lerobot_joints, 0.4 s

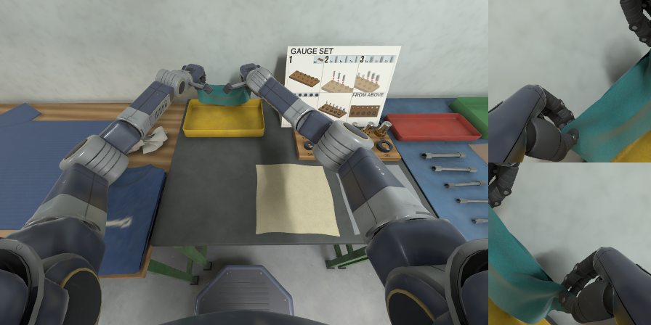R joints -3 75 -67 28 25 -29 36, 820 -8 130, 48 0 -88, 85 24 46, 0, tips 17 42 123, 21 57 126, 4 56 126, -12 49 122, -28 51 109. L joints 19 72 -66 39 46 -26 9, 821 179 127, 48 0 -88, -85 24 -46, 0, tips 16 -44 121, 20 -59 126, 4 -57 126, -12 -51 122, -27 -54 109. Torso joints 570. Base. Head 0 54. Camera 109 1 581, 58 0 -82, 0 -100 0
{"right_j1.pos": -3.4, "right_j2.pos": 75.5, "right_j3.pos": -66.7, "right_j4.pos": 27.8, "right_j5.pos": 24.6, "right_j6.pos": -29.2, "right_j7.pos": 35.8, "right_grip.pos": 0, "right_thumb_x.pos": 17.1, "right_thumb_y.pos": 42.2, "right_thumb_z.pos": 122.9, "right_index_x.pos": 21.4, "right_index_y.pos": 56.9, "right_index_z.pos": 126.3, "right_middle_x.pos": 4.1, "right_middle_y.pos": 56.0, "right_middle_z.pos": 125.5, "right_ring_x.pos": -12.5, "right_ring_y.pos": 49.5, "right_ring_z.pos": 121.9, "right_little_x.pos": -27.5, "right_little_y.pos": 51.0, "right_little_z.pos": 109.1, "left_j1.pos": 19.2, "left_j2.pos": 71.9, "left_j3.pos": -66.0, "left_j4.pos": 39.3, "left_j5.pos": 45.8, "left_j6.pos": -26.0, "left_j7.pos": 8.8, "left_grip.pos": 0, "left_thumb_x.pos": 15.9, "left_thumb_y.pos": -44.3, "left_thumb_z.pos": 121.4, "left_index_x.pos": 19.9, "left_index_y.pos": -58.9, "left_index_z.pos": 125.6, "left_middle_x.pos": 3.6, "left_middle_y.pos": -56.7, "left_middle_z.pos": 125.6, "left_ring_x.pos": -12.5, "left_ring_y.pos": -51.3, "left_ring_z.pos": 121.8, "left_little_x.pos": -27.4, "left_little_y.pos": -53.6, "left_little_z.pos": 109.0, "t1.pos": 570.2, "forward.pos": 0.0, "left.pos": 0.0, "turn_left.pos": 0.0, "pan.pos": 0.1, "tilt.pos": 54.4}

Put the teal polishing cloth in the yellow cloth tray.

{"right_j1.pos": -3.7, "right_j2.pos": 75.0, "right_j3.pos": -66.7, "right_j4.pos": 26.9, "right_j5.pos": 24.0, "right_j6.pos": -28.4, "right_j7.pos": 36.2, "right_grip.pos": 0, "right_thumb_x.pos": 18.3, "right_thumb_y.pos": 61.6, "right_thumb_z.pos": 113.7, "right_index_x.pos": 20.3, "right_index_y.pos": 40.4, "right_index_z.pos": 119.9, "right_middle_x.pos": 4.3, "right_middle_y.pos": 48.9, "right_middle_z.pos": 122.0, "right_ring_x.pos": -12.2, "right_ring_y.pos": 48.7, "right_ring_z.pos": 121.1, "right_little_x.pos": -27.4, "right_little_y.pos": 50.9, "right_little_z.pos": 109.1, "left_j1.pos": 19.1, "left_j2.pos": 71.4, "left_j3.pos": -65.9, "left_j4.pos": 38.9, "left_j5.pos": 45.4, "left_j6.pos": -25.4, "left_j7.pos": 8.8, "left_grip.pos": 0, "left_thumb_x.pos": 17.9, "left_thumb_y.pos": -60.5, "left_thumb_z.pos": 114.1, "left_index_x.pos": 19.6, "left_index_y.pos": -43.7, "left_index_z.pos": 119.7, "left_middle_x.pos": 4.3, "left_middle_y.pos": -48.4, "left_middle_z.pos": 121.7, "left_ring_x.pos": -12.5, "left_ring_y.pos": -51.3, "left_ring_z.pos": 121.8, "left_little_x.pos": -27.2, "left_little_y.pos": -54.2, "left_little_z.pos": 109.0, "t1.pos": 570.2, "forward.pos": 0.0, "left.pos": 0.0, "turn_left.pos": 0.0, "pan.pos": 0.0, "tilt.pos": 54.4}
